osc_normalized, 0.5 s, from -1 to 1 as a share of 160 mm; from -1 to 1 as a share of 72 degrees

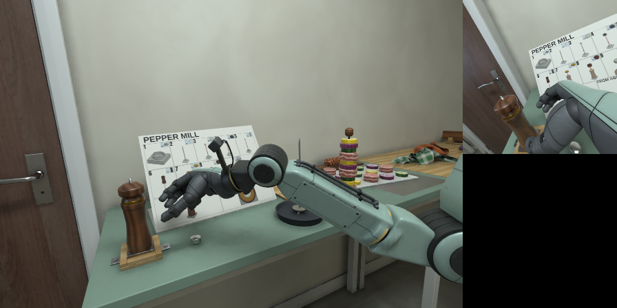R 751 92 111, 67 51 -54, 62 -78 3, 67, tips 20 13 148, 30 99 150, 8 100 150, -14 48 79. Base. Camera 404 488 325, 40 -90 -19, -92 -39 -6

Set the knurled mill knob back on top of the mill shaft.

[-0.049, -0.069, 0.002, -0.172, 0.051, 0.193, 0.36, 0.001, 0.064, -0.003, 0.000, -0.055, 0.000, 0.000, -0.060, -0.003, 0.000, 0.000, -0.006, 0.000, 0.000, 0.000]
